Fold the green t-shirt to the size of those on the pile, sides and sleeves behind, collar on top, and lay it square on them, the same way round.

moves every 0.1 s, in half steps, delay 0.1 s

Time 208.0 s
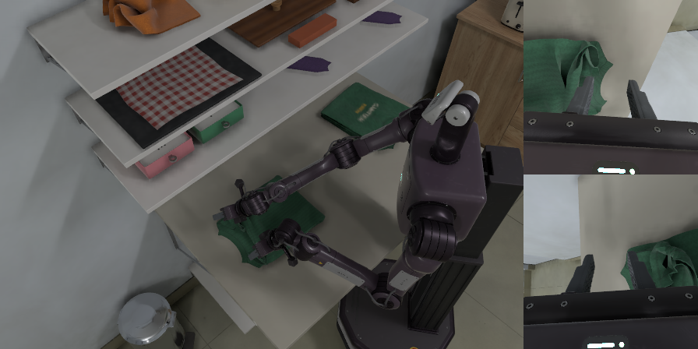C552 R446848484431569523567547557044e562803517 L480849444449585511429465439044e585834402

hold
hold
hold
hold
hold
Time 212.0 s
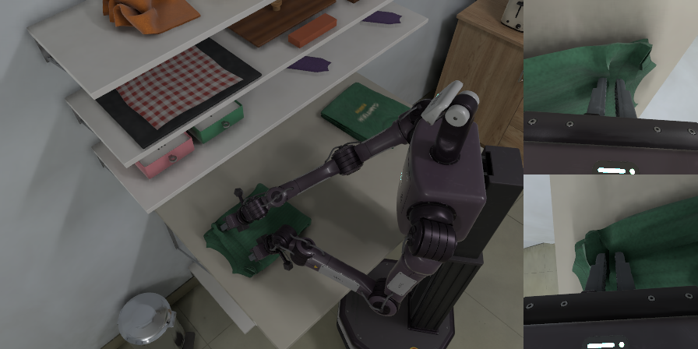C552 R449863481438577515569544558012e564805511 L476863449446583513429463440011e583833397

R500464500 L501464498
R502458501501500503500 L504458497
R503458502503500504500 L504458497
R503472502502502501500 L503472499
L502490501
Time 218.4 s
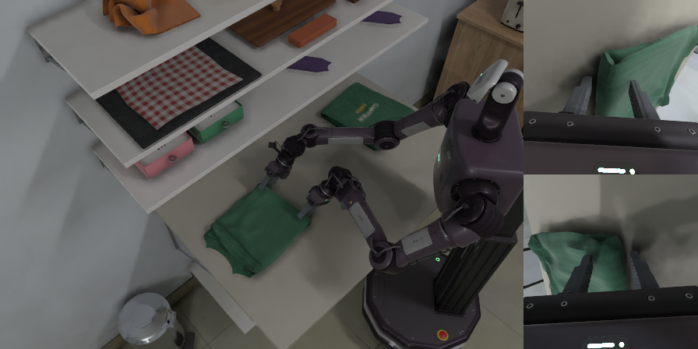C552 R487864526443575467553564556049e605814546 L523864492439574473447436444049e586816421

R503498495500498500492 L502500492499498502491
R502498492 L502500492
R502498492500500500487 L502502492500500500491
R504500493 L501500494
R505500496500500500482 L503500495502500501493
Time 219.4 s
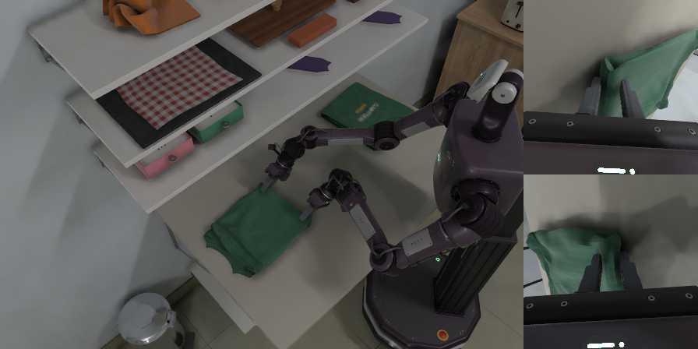C552 R487865524443575467552564556020e604814546 L523865490439574472448436444020e586816419

R501502498500500500495 L501502498500500500496
L501502498
R502500497502500501495 L500502496500500500494
R502502497
R501502498500500500497 L501500498500500500497
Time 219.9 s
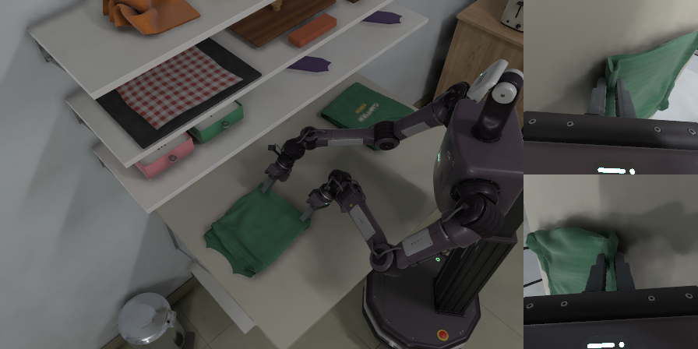C552 R486866524443575467552565556011e604814546 L523866489439574472448436444011e586816419

R501500498 L501502498
R501500498500500500495 L499502497500500500497
R502502497500500500495 L500502496
L499502497
R503502499 L501504498
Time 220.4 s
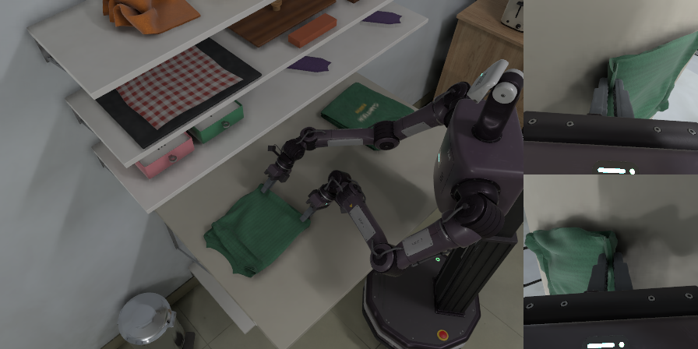C552 R486866523443575466552565556008e604813545 L523866489439574472448435444007e586816419

R503504499 L503504499
hold
R503502499 L502502501
hold
hold
R503502499 L501502498
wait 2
R503496499498502499500 L499494497500502500500
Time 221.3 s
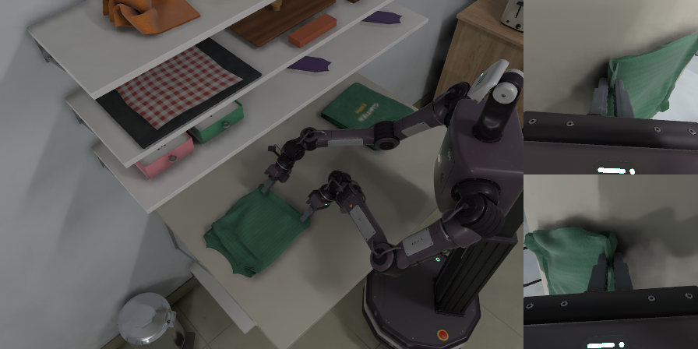C552 R486866524443575466552565556008e604813545 L523867489438574472448435444007e586816419

R501490498498504499500 L498488495499504502500
R501484498497504501500 L497484494498506503500
R502478497496502503500 L495480493498506503500
R502474497495502502500 L495476493498506503500
R499470497495502502500 L494472490497506505500
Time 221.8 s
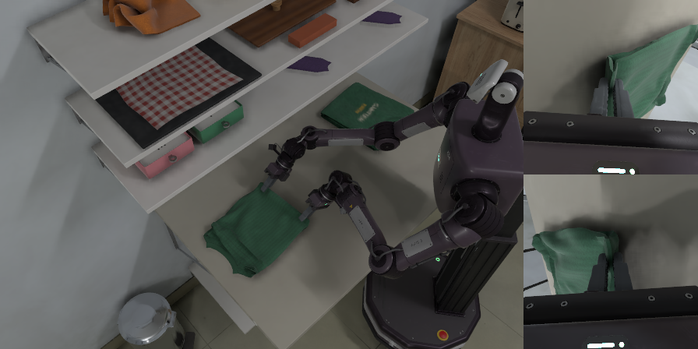C552 R486863523442574466553567553007e605814545 L521863488435572474447433447007e585815417

R500470496494502503500 L494470490497506505500
R502468497494504503500e500504491 L492468489497508505500
R503466495494504503500 L492468489497508505500
R503464495494504503500 L493466487496508507500
R504464497494506503500 L493462487496508507500
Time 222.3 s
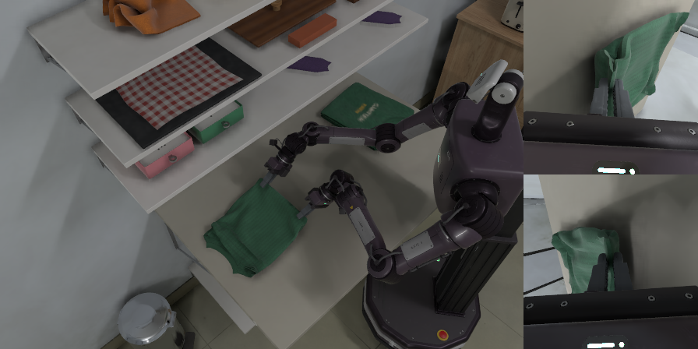C552 R486855522439570463553571547007e606816544 L519855485430568476447429453007e582812412

R506462497493508505500 L492462486494510506500
R507458495493508505500 L493460484494510506500
R510458494493508505500 L495460481496510507500
R512458491492510507500 L494460478496512507500
R513458489492510507500 L494458478493514508500
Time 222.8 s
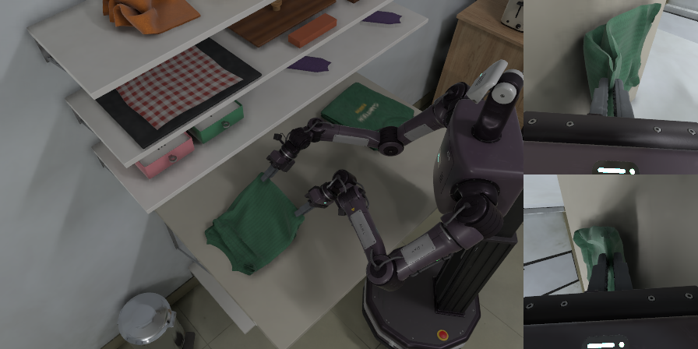C552 R487843521432564464553576537007e610820542 L517843480423562481448424462007e580806402

R516454488492510507500 L495454476493514508500
R517454489493512508500e518516480 L496454475495514509500
R520454488493514508500 L497454473495516509500
R521454487494514506500 L498454474496516507500
R523454488494512506500 L499454477496514507500
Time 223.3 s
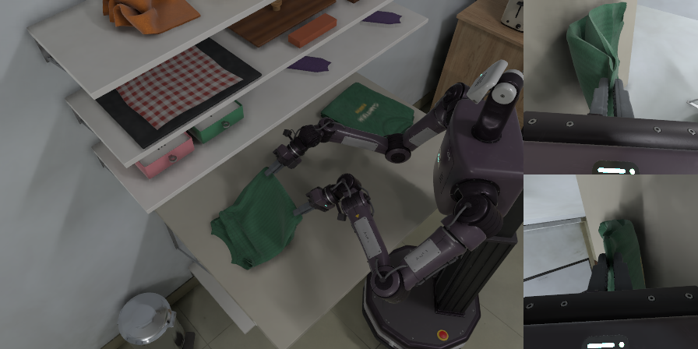C552 R491832518425558468551581527007e615824538 L515832474417555489449419473007e581802393

R525454489493512508500 L500454479495514509500
R525454491493512508500 L503454481496514507500
R528452490496512507500 L506454481496512507500
R529452489496512507500 L506456481496512507500
R531454490496510507500e518510492 L506452481496510507500
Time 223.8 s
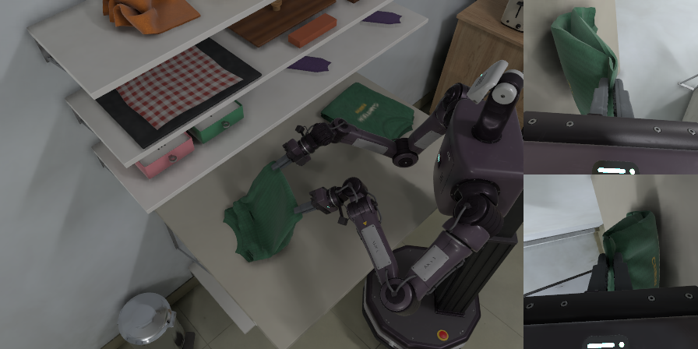C552 R498819515418552475549585518007e622828536 L515819468413550498451414482007e585799382

R531456490496510507500 L511454481496510507500
R532454488496512507500 L510456483496510507500
R531454490496512507500 L510456485496508507500
R532456492497512505500 L510454487494508506500
R531454494497512505500 L508454490494508506500
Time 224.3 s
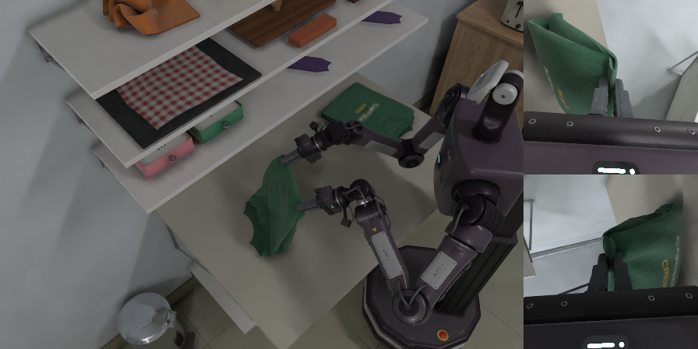C552 R507806512413546483545589509007e627830538 L518806462410544506455411491007e594802376

R528454495497510505500 L507454492497508505500
R524454497497510505500 L504452493497508505500
R523454499498510503500 L502454497498508503500
R522454501498510503500 L501454498498506503500
R522456501498510503500 L501454498497506505500
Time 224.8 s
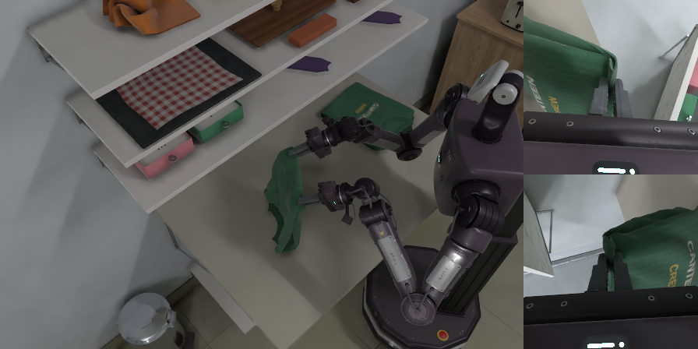C552 R513795511410543490543590504007e626829544 L518795461410542511458410495007e600813381

R521456503498510503500 L502454501497506505500
R521456503498508503500 L502456501498506503500e511542584
R521458503498508503500 L502456501496506503500e507540591
R520458502498508503500 L502458501496506503500e501524576
R520458502499508502500 L503460502498504503500
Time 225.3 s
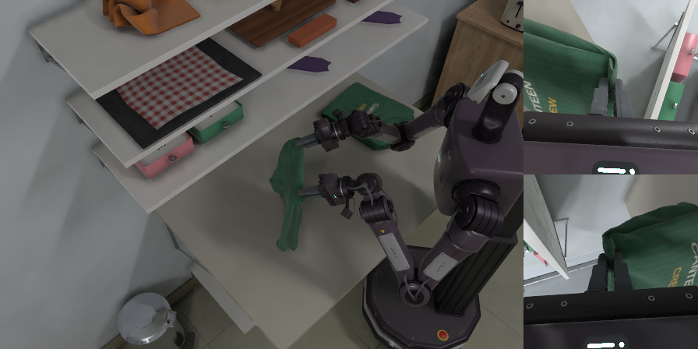C552 R518783511408540497540592499007e620824552 L518783461410540516460408501007e604825401

R520460502499508502500 L503462502498504503500
R518464501499508502500 L502462501498504503500
R517464503499506502500 L503462504499504502500
R515466502499506502500 L503466504499504502500
R515468502499506502500 L503468504497504501500
